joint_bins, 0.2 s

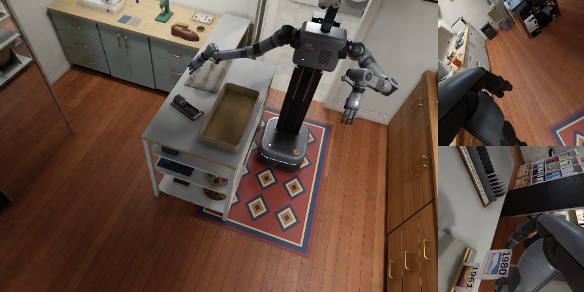R joints -23 33 47 93 25 -53 -29, 232 -812 134, -20 -54 -82, 93 -37 1, 29, tips 16 15 124, 26 77 125, 6 44 70, -13 41 63. L joints 45 60 -23 124 54 -96 52, 570 207 380, 0 0 -100, -100 0 0, 96, tips 17 13 122, 29 -106 123, 6 -107 125, -18 -107 121. Torso joints 734. Base. Camera 1910 -187 1583, -59 -13 -79, -29 96 6

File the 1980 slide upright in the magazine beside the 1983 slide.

152 135 112 115 102 120 148 38 128 128 128 128 128 128 128 128 128 128 128 128 128 128 128 128 128 128 128 255 128 128 128 128 128 128 128 128 128 128 128 128 128 128 128 128
